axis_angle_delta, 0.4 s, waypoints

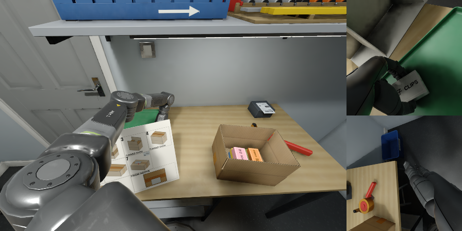R 480 -528 323, 42 82 -38, 42 -55 -72, 30, tips 55 104 74, 27 144 97, 4 153 102, -18 145 97, -40 122 85. L 433 450 23, 4 14 -99, 93 36 9, 45, tips 15 -16 124, 23 -77 125, 6 -76 125, -10 -40 61, -21 -40 55. Base. Head 37 42. Camera 60 49 654, 59 44 -68, 60 -80 0

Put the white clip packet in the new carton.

right gripper: 2.9; thumb: 0.0 0.0 0.0; index: 0.0 0.0 0.0; ring: 0.0 -0.1 0.0; little: 0.0 -0.1 0.1
left position: 0.0 0.0 1.0; gripper: 3.0; thumb: 0.1 -1.8 -0.3; index: -0.1 0.9 -0.1; middle: 0.0 0.9 -0.2; ring: 0.0 -0.1 -0.3; little: 0.0 0.0 -0.2
base: 0.0 0.0 0.0
head: -0.1 0.0
